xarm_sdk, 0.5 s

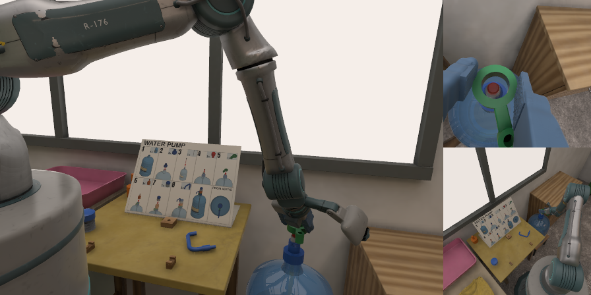R 562 -455 104, 69 -18 -70, -25 -97 1, 52. Base. Camera -159 -501 465, 90 39 -21, 41 -91 3
arm.set_servo_cartesian([561.6, -454.7, 103.9, 179.4, -45.2, -13.9])
arm.set_gripper_position(493)
base.move(0.0, 0.0, 0.0)

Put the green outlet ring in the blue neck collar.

arm.set_servo_cartesian([562.9, -451.8, 96.3, 179.5, -45.1, -13.2])
arm.set_gripper_position(439)
